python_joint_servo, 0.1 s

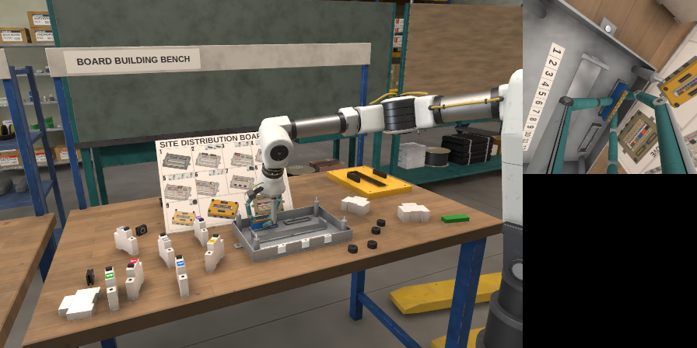R joints 80 -11 -89 53 -120 82 -98, 614 212 18, 33 -8 -94, 90 -25 34, 23, tips 0 0 193, 19 19 201, -18 20 200. Torso joints 380. Base. Camera -191 760 497, 79 -53 -30, -57 -82 -3
arm.servo_j([1.398, -0.195, -1.559, 0.925, -2.103, 1.425, -1.708])
arm.gripper.move(0.023)
arm.move_thumb(0.000, 0.000, 0.193)
arm.move_index(0.019, 0.019, 0.201)
arm.move_middle(-0.018, 0.020, 0.200)
torso.move(0.380)
base.move(0.000, 0.000, 0.000)

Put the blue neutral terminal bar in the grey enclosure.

arm.servo_j([1.371, -0.205, -1.563, 0.888, -2.116, 1.404, -1.725])
arm.gripper.move(0.010)
arm.move_thumb(0.000, 0.027, 0.180)
arm.move_index(0.007, -0.009, 0.194)
arm.move_middle(-0.007, -0.007, 0.194)
